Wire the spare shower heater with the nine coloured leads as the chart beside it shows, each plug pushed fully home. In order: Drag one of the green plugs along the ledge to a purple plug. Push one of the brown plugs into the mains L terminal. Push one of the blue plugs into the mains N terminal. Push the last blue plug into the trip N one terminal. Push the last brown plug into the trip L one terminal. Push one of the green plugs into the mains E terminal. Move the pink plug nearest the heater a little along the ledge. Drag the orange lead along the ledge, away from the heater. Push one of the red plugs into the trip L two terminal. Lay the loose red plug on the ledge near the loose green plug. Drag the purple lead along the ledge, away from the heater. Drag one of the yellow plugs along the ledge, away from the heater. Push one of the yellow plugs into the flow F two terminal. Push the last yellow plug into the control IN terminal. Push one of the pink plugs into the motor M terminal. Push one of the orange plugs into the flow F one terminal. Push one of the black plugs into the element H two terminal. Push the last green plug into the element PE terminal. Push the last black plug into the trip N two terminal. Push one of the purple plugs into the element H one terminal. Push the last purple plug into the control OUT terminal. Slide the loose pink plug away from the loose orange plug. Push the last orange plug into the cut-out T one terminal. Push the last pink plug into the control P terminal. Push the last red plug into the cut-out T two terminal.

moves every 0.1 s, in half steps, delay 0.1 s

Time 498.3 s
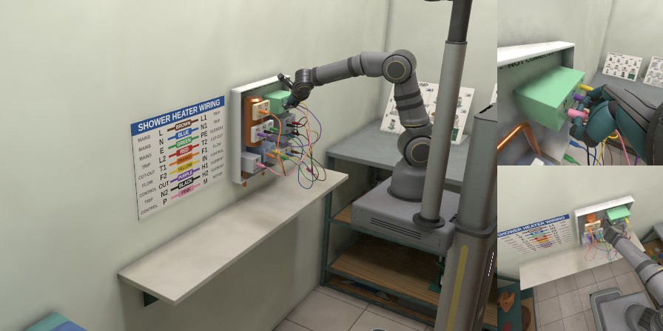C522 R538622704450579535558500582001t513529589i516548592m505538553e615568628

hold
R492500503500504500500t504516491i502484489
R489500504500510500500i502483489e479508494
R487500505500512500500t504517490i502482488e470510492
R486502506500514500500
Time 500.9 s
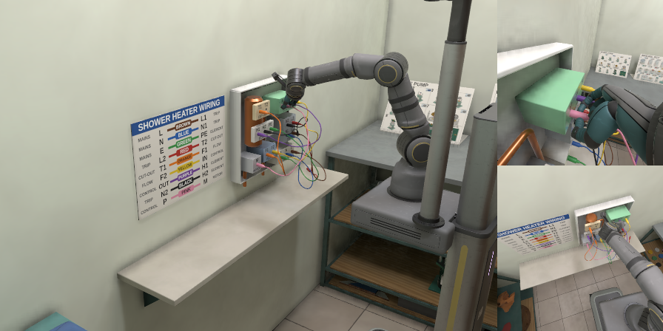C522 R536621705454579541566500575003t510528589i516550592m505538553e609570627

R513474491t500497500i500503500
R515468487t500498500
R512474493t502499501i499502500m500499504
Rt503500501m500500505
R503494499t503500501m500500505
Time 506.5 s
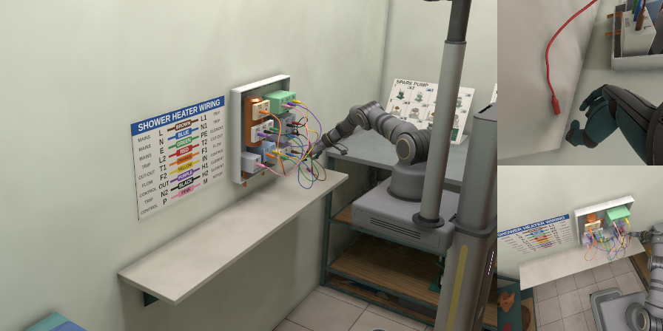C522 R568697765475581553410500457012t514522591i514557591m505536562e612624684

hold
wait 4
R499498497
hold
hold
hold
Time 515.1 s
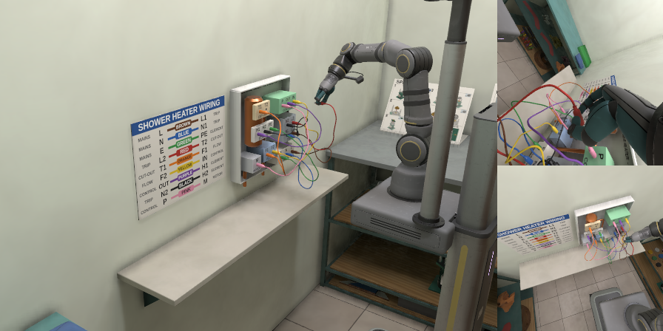C522 R565614687467593515441492419002t516528590i515548592m505538553e628566634

R500500504
hold
hold
R499500502
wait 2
R486502493502498501500
R472502484
R453504472502496501500
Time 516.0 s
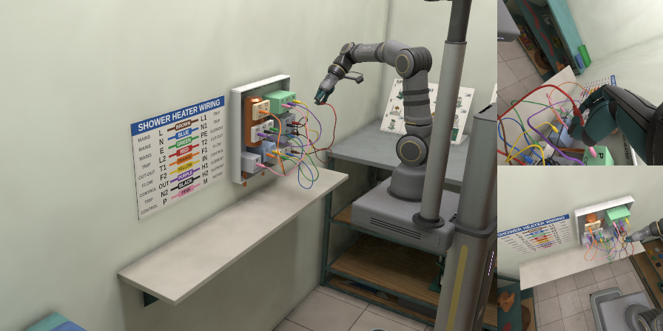C522 R564614687467593515442492419002t516528590i515548592m505538553e627566634

R439504465502496501500
R432504462504496502500
R428504460503496504500
R429506463504496504500
R429508467504498504500
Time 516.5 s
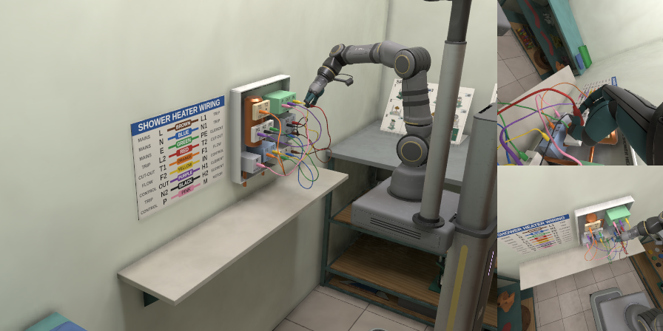C522 R552615680466593516444493417002t516528590i515548592m505538553e625566633

R431508473508498506500
R434508476510500507500t500506498
R437508482512502508500t500507497i502492495
R439510488512504508500t500508496i502491494
R443512494512504508500t500505498i501494496
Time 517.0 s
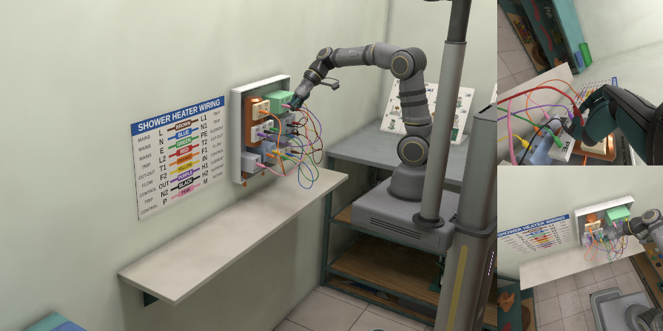C522 R539616675462590521445496417002t516528590i516548592m505538553e622567633

R445512502512504508500t500506498i501493496
R451510509511504505500t500505498i501494497
R455510514
R463508517505502503500
R471508517
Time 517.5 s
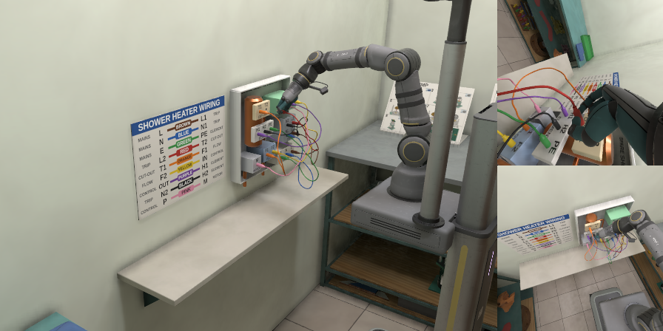C522 R529619676460587528443500418002t515528590i516548592m505538553e617568635

R483504512
R492502507
hold
hold
hold
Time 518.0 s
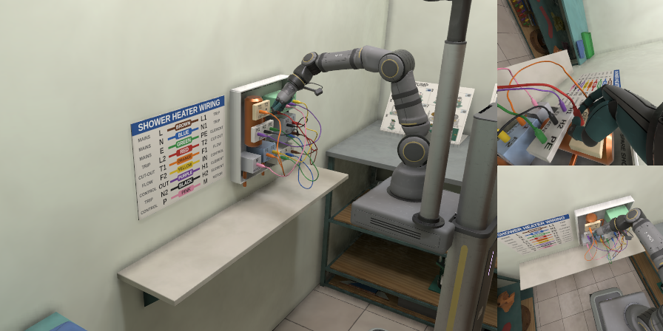C522 R526619678459587529443500418002t515528590i516548592m505538553e615569635

R496498504
R489496508
R486496511500498500500
R484496510
R486496511
R487498509
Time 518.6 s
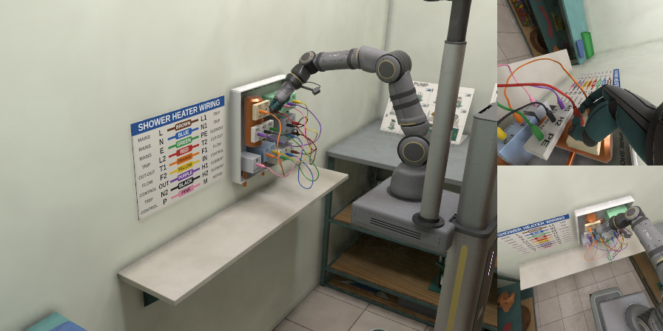C522 R523619679459587528443500418002t515528590i516548592m505538553e613570637

R488498510
R488498510
R488498510
R489498508
R492498507t500506498i501493496
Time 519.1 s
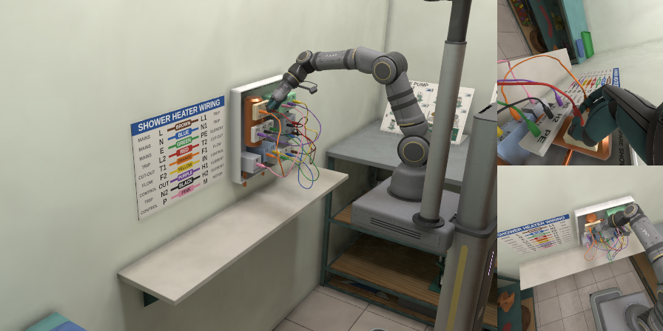C522 R521619681459587528443500418002t516528590i516548592m505538553e611571638

Rt499507497i501492495
Rt500509496i502491494
Rt499510496i502490494
Rt500511495i503489493
Rt500512494i503488492
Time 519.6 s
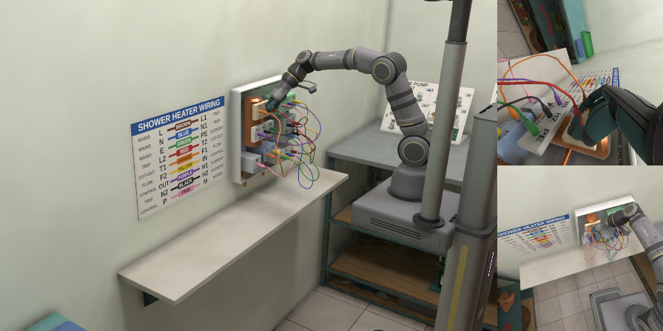C522 R521618681459587528443500418002t516528590i515548591m505538553e610572638

R496500507500498500500t500514493i503486491
R494500508500490500500t501518490i504483488
R493500510500482500500
R490502511500478500500t501519489
R489502513500480500500
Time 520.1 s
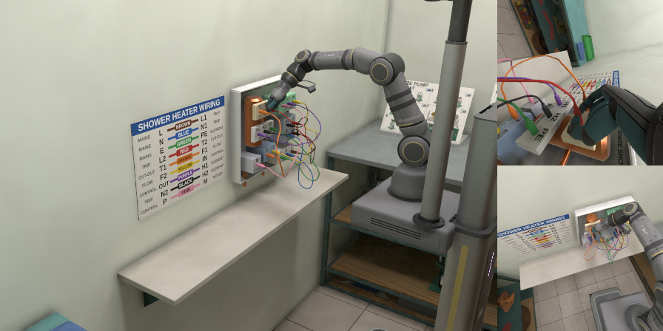C522 R521618681457587525449500414002t517529590i516548591m505538553e608573640

R489502513500484500500
R488502512499488502500
R489500513499492502500
Rt497517490
hold
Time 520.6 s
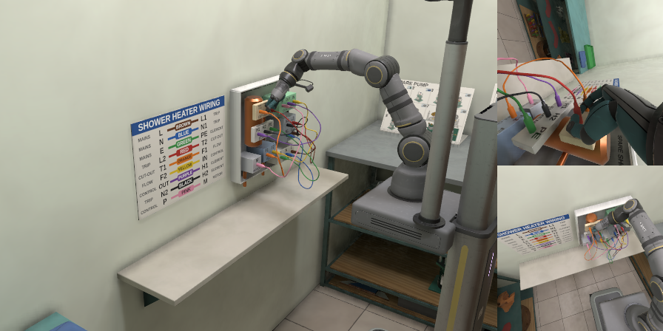C522 R520618682455587521457500410000t519530590i516548591m505538553e606575643

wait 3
R498500504t498513493i503486491
Rt499505498i501495498
R499500502t500499500i500501500
hold
R502494501t500498500i500502500
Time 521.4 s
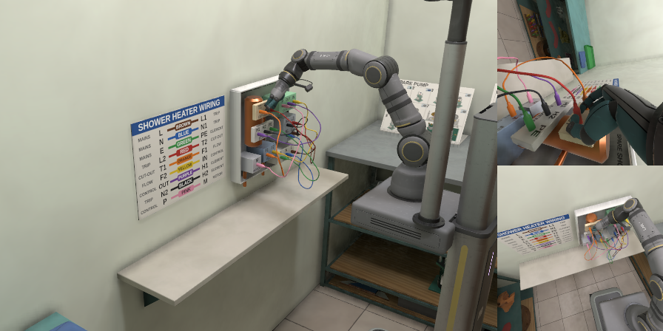C522 R519618682454586521457500410003t519528590i515549592m505538553e606575643

R507484499t500497500i500502500
R511472496t500497500i500503500
R514466494i499503500
R511472496t498499500m500499504
Rt497500500m500498506
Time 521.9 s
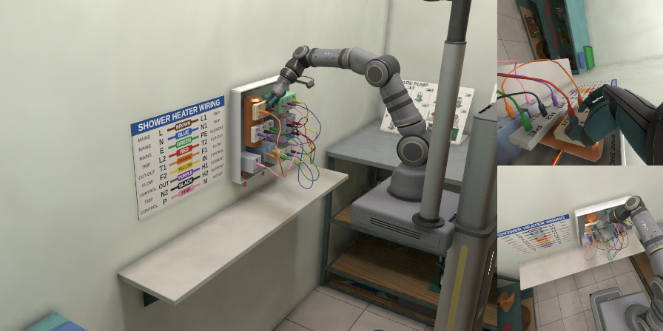C522 R521614681455586521457500410007t519525590i515553592m505537554e607574642

R504492500t496500500m500499507
Rm500500505
Rm500501504
Rm500500502
R502496501t500497500i500503500
R508478497t499492501i499508500m500500501
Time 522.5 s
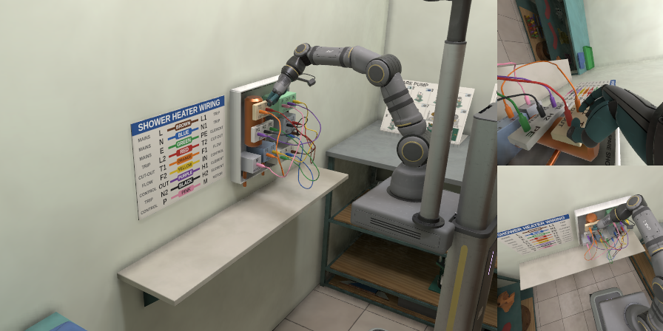C522 R521613681455586521457500410007t515525590i515554592m505536562e608574642

R521458493500502500500t498487501i498513499
R549446491500508500500t497489500
R579446490500514500500i499507500
R605460492500522500500t499497499
R619476494500528500500
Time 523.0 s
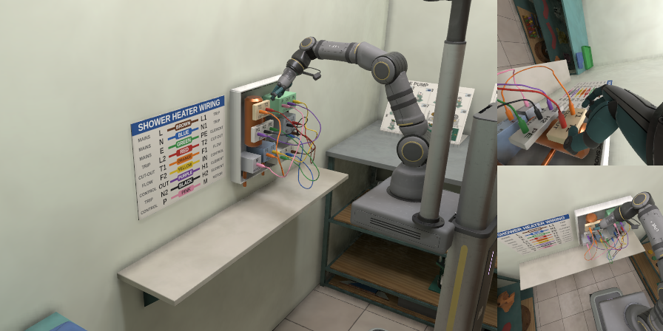C522 R529605680455586524453500412027t512512591i513567591m505536562e617569637

R624490497500530500500t501499500
R628496499498532499500
R628498499498532499500
R625500500499532497500
R611500497499528497500
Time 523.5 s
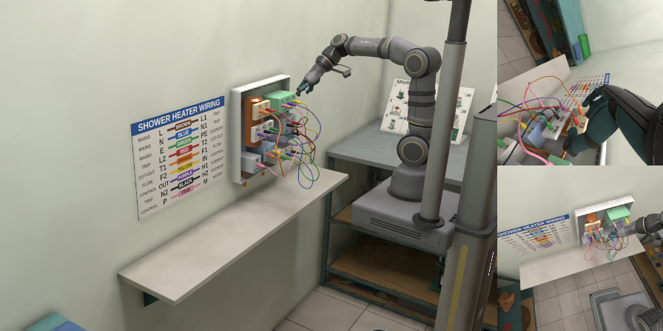C522 R554603679461586532436499423028t513511591i513568592m505536562e639565624

R592500499499524497500
R561500499
hold
hold
hold
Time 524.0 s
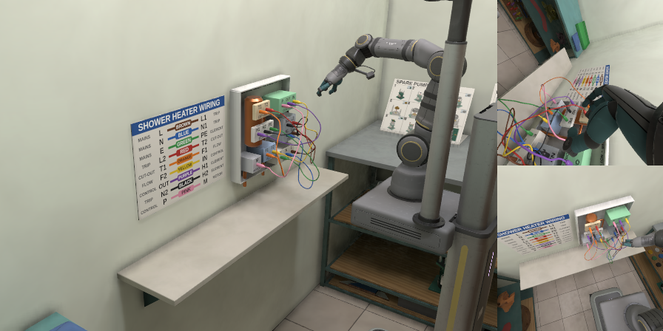C522 R569603679465586537427499432028t513511591i513568592m505536562e647566618

R499500502500500500500
R499500502
hold
hold
hold
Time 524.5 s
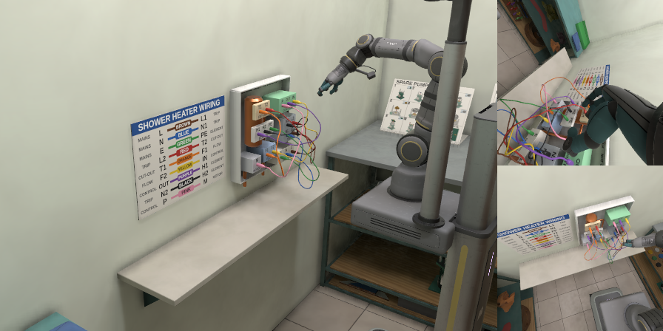C522 R569603679466586537426500432028t513511591i513568592m505536562e648566618

hold
hold
hold
hold
hold
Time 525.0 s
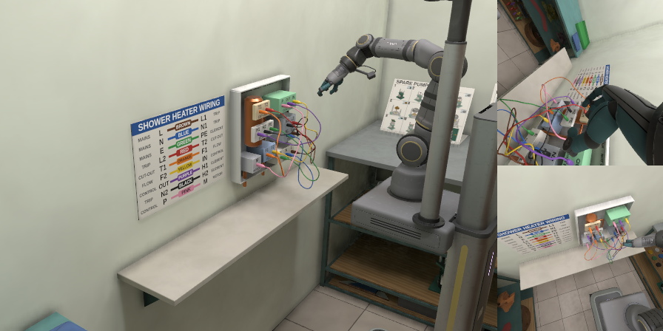C522 R569603679466586537426500432028t513511591i513568592m505536562e648566618

done
